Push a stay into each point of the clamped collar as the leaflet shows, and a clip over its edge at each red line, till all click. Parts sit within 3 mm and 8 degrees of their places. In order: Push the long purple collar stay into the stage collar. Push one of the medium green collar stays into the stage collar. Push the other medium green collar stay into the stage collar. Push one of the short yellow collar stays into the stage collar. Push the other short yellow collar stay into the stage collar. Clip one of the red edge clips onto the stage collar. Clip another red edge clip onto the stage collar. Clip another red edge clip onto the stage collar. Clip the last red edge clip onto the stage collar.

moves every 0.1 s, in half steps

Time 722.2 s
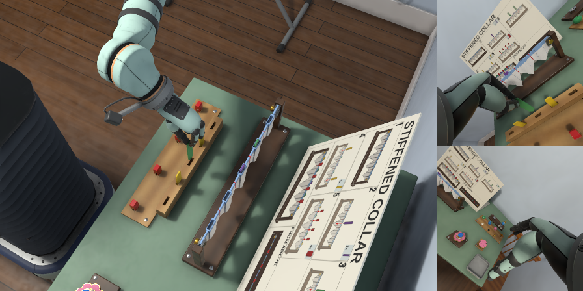C562 R412630271500600500588500452081t513490603i518589604m503590605e320605267 L488691352507600496408508538000t513467604i514457605m505462554e465654439

L533446445498498499500
L540436435
L541432434
L542440437497500498500
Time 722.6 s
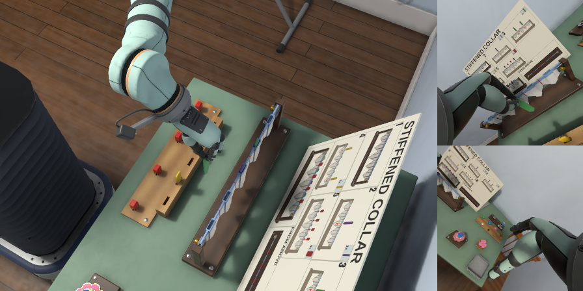C562 R412631271500600500588500452081t513490603i518589604m503590605e320605267 L497678338506600496407507537000t513467604i514457605m505462553e465649425

L541460441497498498500
L538482453
L531500466
L521506480
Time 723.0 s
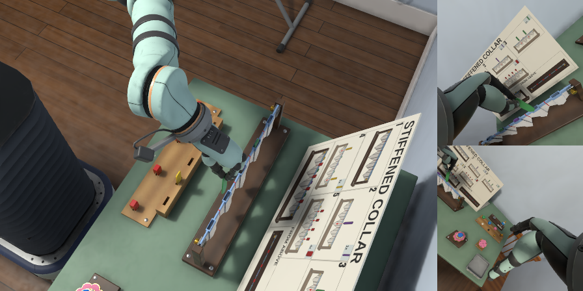C562 R412631271500600500588500452081t513490603i518589604m503590605e320605267 L505676328506600495407508536000t513467604i514457605m505462553e463647411

hold
hold
hold
hold
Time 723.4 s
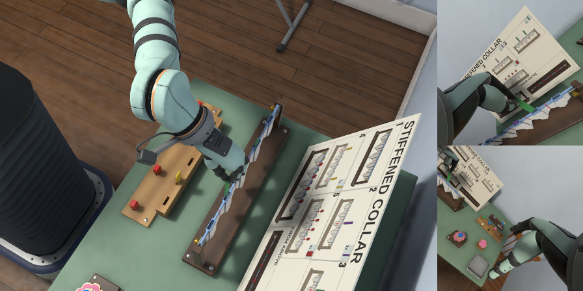C562 R412631271500600500588500452081t513490603i518589604m503590605e320605267 L505676327507600495407509536000t513467604i514457605m505462553e462647410

L499498502
L500500500
L499504502
L498512503
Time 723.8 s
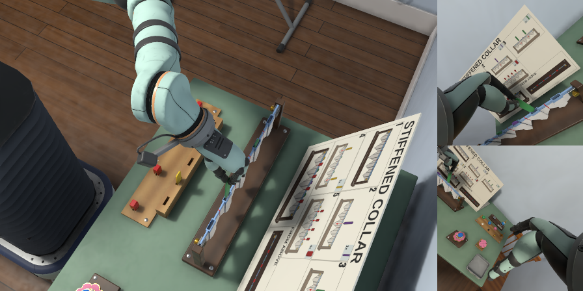C562 R412631271500600500588500452081t513490603i518589604m503590605e320605267 L505678327507600495407509536000t513467604i514457605m505462553e462648410

L499522504
L498532503
L498548503
L498558503
